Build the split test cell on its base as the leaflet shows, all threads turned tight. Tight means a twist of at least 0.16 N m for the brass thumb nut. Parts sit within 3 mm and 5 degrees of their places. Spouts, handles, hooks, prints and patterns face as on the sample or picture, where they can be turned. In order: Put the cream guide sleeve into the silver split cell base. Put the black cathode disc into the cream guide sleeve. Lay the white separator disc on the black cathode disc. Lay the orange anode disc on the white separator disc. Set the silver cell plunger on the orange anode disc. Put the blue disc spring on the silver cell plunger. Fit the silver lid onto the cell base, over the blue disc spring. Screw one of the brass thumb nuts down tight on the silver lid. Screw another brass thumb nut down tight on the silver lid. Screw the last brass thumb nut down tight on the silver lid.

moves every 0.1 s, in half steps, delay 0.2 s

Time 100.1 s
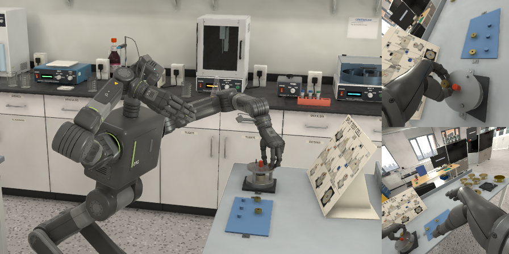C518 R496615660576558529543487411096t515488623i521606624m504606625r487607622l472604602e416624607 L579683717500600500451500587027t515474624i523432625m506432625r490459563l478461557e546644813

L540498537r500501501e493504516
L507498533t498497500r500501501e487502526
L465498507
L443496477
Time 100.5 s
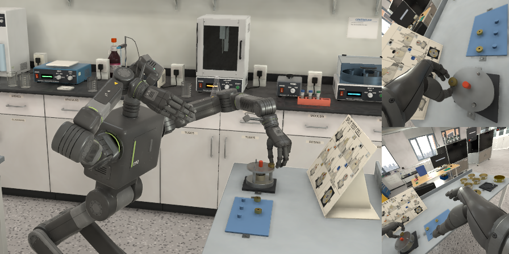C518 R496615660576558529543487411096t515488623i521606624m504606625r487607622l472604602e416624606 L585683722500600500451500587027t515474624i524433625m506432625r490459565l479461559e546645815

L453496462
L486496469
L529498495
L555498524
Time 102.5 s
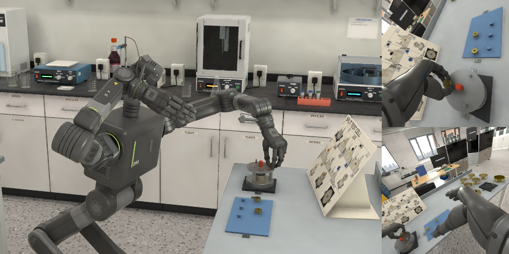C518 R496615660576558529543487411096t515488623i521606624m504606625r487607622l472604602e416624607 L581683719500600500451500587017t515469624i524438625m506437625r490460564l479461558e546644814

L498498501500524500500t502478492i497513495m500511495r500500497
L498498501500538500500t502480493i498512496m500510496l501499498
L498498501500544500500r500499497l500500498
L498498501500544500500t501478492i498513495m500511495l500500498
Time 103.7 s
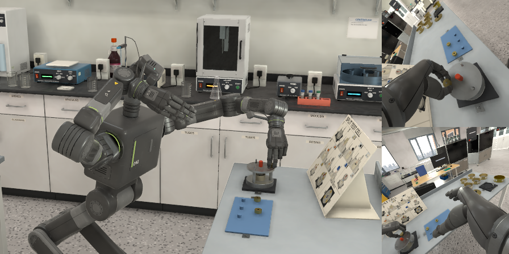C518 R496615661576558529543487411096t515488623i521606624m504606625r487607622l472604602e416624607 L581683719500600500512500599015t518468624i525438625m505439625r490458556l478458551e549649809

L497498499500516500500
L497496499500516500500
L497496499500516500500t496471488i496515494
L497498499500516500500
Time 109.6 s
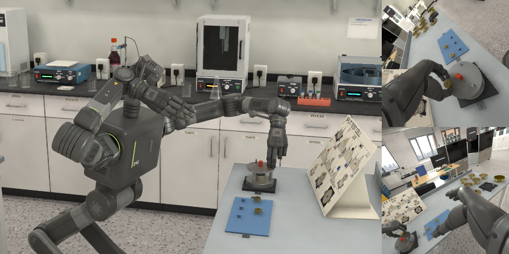C518 R496615660576558529543487411096t515488623i521606624m504606625r487607622l472604602e416624607 L581683719500600500517500599027t516474625i524432626m506433626r490460561l478460555e550648807

L498498501500436500500t499499500
L498498501500424500500r500500502l501499503e481480534
L497496499499426498500t500496500i499505500m500503500r500500503l501501502
L497498499499440498500t500494500i499508500m500506500l501501502
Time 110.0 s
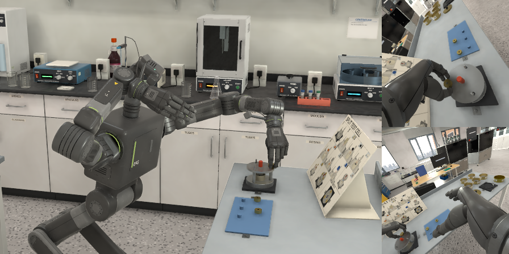C518 R496615660576558529543487411096t515488623i521606624m504606625r487607622l472604602e416624607 L581683719500600500480499598026t515474625i524432626m506432626r490460563l478460558e547646812

L496502500500458500500t500494500i500508500
L498502501500478500500t500500499i500503499m500506499
Lt501492498i499506498m500503498
L498502501500498500500t503480493i498511496m500508496r500499498l500500498
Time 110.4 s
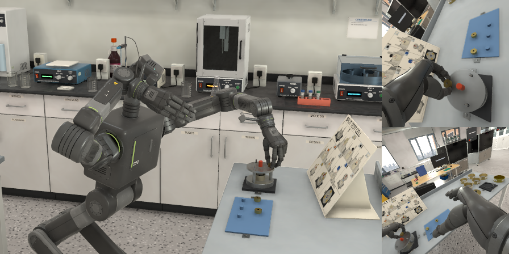C518 R496615660576558529543487411096t515488623i521606624m504606625r487607622l472604602e416624607 L581683719500600500452500587019t514472625i524438626m506437626r490460566l479461560e546643814

L498500504t504469488i497516494m499512494r500500497l501500497
Lt505467487i497517494m499513494r500500497
L498498501500510500500m499514494r500500497l501499497
L498498501500524500500t505469487i497517493r500500497
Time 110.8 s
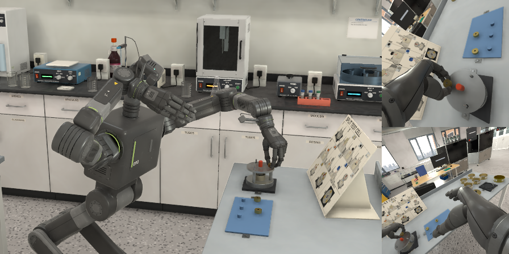C518 R496615660576558529543487411096t515488623i521606624m504606625r487607622l472604602e416624607 L581683719500600500451500587016t514469624i524438626m506438625r490460563l479461557e546644814

L500500500500538500500i497518493r500500497l500500498
L500500500500544500500r500500497l500500498
L498500501500546500500
L497498499500544500500t502469487m500512494r500499497l500499498e508506486
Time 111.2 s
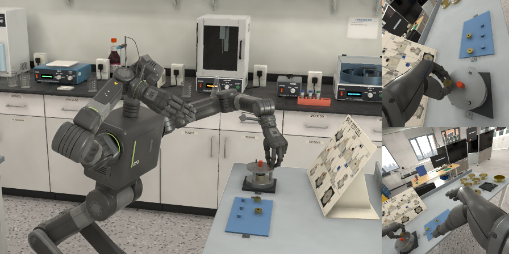C518 R496615660576558529543487411096t515488623i521606624m504606625r487607622l472604602e416624607 L581683719500600500470500595015t516469624i524438626m505439625r490460560l479460554e547645814

L497498499500544500500
L497498499500544500500
L497498499500538500500t499470487m501511495r499499499l500499499
hold
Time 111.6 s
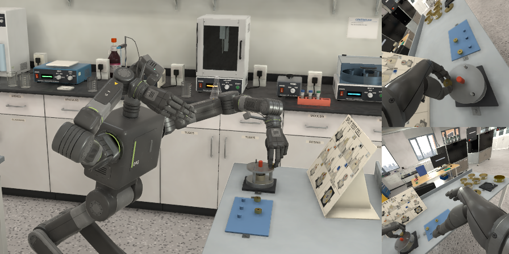C518 R496615660576558529543487411096t515488623i521606624m504606625r487607622l472604602e416624607 L582683719500600500499500600015t518469624i524438626m505440624r490459557l479459552e548647811

hold
Lt497470487r500498499l500499499
hold
Lt497477491i497514495m500508496r500499500
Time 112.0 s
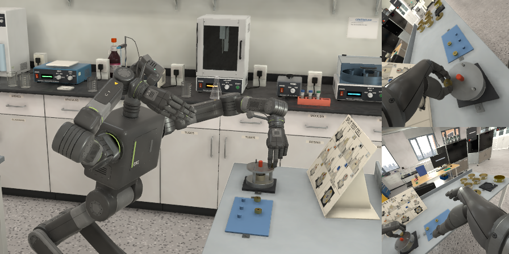C518 R496615660576558529543487411096t515488623i521606624m504606625r487607622l472604602e416624607 L582683719500600500507500600015t518469624i524438626m506440624r490457556l478458551e549648809

Lt499492498i499505499m500503499r500501500l500501500
L497496499t500501500i500499500m500499500l500501501
Lt500501500i500499500m500499500r500501500
L496494500t500501500i500498500m500498500
Lt500501500i500498500m500498500
L498496501t499503500i500495500m500496500r500501502l501500501
Lt498503499i500497499m501495500r500503503l501502503
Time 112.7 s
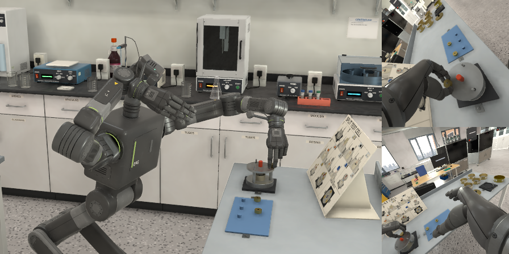C518 R496615660576558529543487411096t515488623i521606624m504606625r487607622l472604602e416624607 L581683719500600500508500600021t519472625i524436626m506437625r490458556l478459552e549647809

Lt497501499r500501505l500501502
Lt498500500m500499501l501501506
L498498501500496500500t498499500m500501500r500501503
L498498501500488500500m500501500r500500502
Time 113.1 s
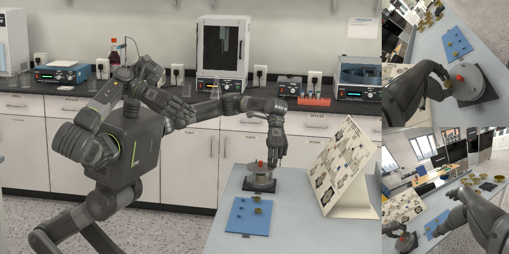C518 R496615660576558529543487411096t515488623i521606624m504606625r487607622l472604602e416624607 L581683719500600500508500600027t516474624i524432625m506432625r490460560l478460554e549647809

L498496501500472500500r500500502
L498496501499456498500r500500502l500500501e487482521
L498496501499444498500r500500502
L498498501500438500500r500500502
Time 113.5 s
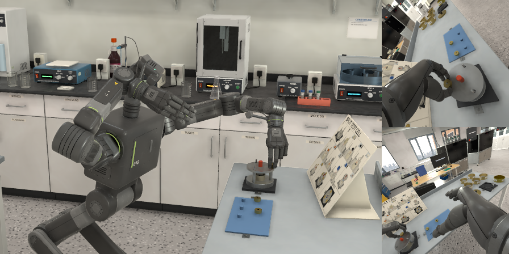C518 R496615660576558529543487411096t515488623i521606624m504606625r487607622l472604602e416624607 L581683719500600500496500600026t515474624i524432625m506433625r490460563l479460559e548646811

L498500501500444500500t500496500i500505500m500505500
L498502501500456500500
L497502502500472500500i499505500m500505500
L496500500500486500500t500502500i499500500m500502500
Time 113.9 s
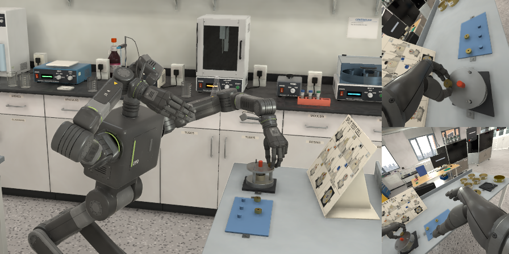C518 R496615660576558529543487411096t515488623i521606624m504606625r487607622l472604602e415624606 L581683719500600500459500591022t515472624i524435625m506435625r490460566l479461559e546643814

Lt501490497i499505498m500505498r500499499l500500499
Lt502478493i499511496m499510495r500500497l500500497
Lt503474491i498513496m499512494
L498498501500504500500r500500497l501499497
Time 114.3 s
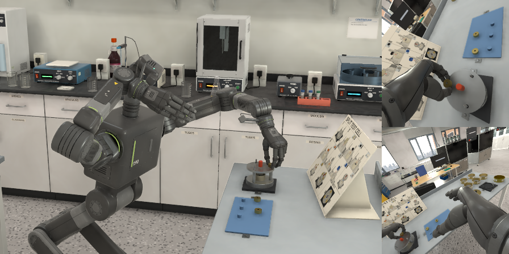C518 R496615660576558529543487411096t515488623i521606624m504606625r487607622l472604602e415624606 L581683719500600500451500587018t515471624i524437625m506437625r490460565l479460559e546643814

L498498501500518500500r500500497
L498498501500532500500r500500497l501499498
L500498500500542500500t502477491i498513495r500500497l500500498
L497498499500544500500t501474490i498515495m500512495l500500498
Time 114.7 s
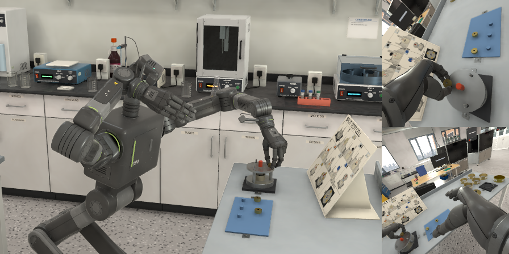C518 R496615660576558529543487411096t515488623i521606624m504606625r487607622l472604602e415624607 L581683719500600500457500590016t516469624i523437625m505438624r490460561l479460555e546644814

L497498499500544500500t499472489i498516494m500512495r500499498l500500498
L497498499500544500500r500499498l500499498e509502483
L497498499500546500500t497472488
L495496499500544500500
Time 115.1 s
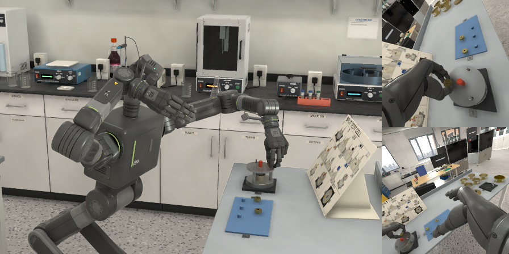C518 R496615660576558529543487411096t515488623i521606624m504606625r487607622l472604602e415624607 L582683719500600500484500599016t518469624i524437625m505440624r490460558l479459553e547646812

L495496499500530500500m501509496r499499499l500499499
hold
Lt496473489r500498499
hold
